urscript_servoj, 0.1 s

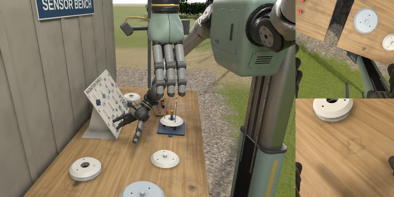R joints 27 48 -73 110 -2 -42 149, 519 -101 91, 64 33 -69, 47 -88 1, 126, tips 0 -75 145, 23 102 129, 0 74 147, -23 101 131. L joints 156 51 -140 113 -84 36 -134, 448 353 496, 0 0 -100, 0 -100 0, 126, tips 0 76 145, 23 -74 147, 0 -74 147, -23 -74 147. Torso joints 938. Base. Camera 564 869 660, -14 -92 -38, -99 15 0
servoj([0.4781, 0.8351, -1.2753, 1.9255, -0.0314, -0.7270, 2.6013]) # right
rq_move(0) # right
set_thumb([0.000, -0.075, 0.145]) # right
set_index([0.023, 0.102, 0.129]) # right
set_middle([0.000, 0.074, 0.147]) # right
set_ring([-0.023, 0.101, 0.131]) # right
servoj([2.7249, 0.8894, -2.4401, 1.9652, -1.4623, 0.6320, -2.3362]) # left
rq_move(0) # left
set_thumb([0.000, 0.076, 0.145]) # left
set_index([0.023, -0.074, 0.147]) # left
set_middle([0.000, -0.074, 0.147]) # left
set_ring([-0.023, -0.074, 0.147]) # left
set_torso([0.938])
set_base([0.000, 0.000, 0.0000])

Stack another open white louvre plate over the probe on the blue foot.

servoj([0.4924, 0.7363, -1.2690, 1.8697, -0.0428, -0.7692, 2.5858]) # right
set_thumb([0.000, -0.076, 0.145]) # right
set_ring([-0.023, 0.103, 0.129]) # right
servoj([2.7243, 0.8896, -2.4411, 1.9634, -1.4622, 0.6317, -2.3382]) # left
